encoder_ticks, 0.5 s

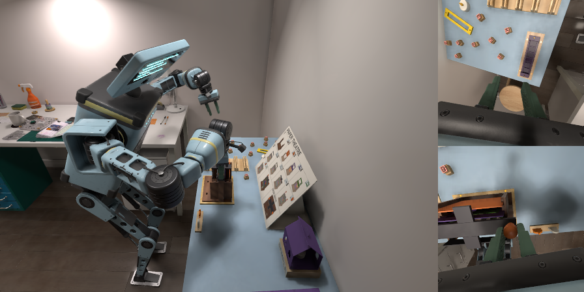R joints 116 41 -81 106 -89 98 58, 489 -183 165, 0 0 -100, 13 -99 0, 23. L joints 120 71 -76 128 -94 93 -36, 445 320 219, 31 0 -95, -95 5 -31, 38. Torso joints 399. Base. Camera 499 -947 778, -2 85 -53, 100 2 0
3366,2513,1128,3258,1038,3166,2710,23,3412,2858,1189,3505,979,3105,1633,38,399,0,0,2048

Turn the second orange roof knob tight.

3373,2515,1118,3257,1042,3157,3130,17,3412,2856,1189,3505,979,3106,1634,38,399,0,0,2048
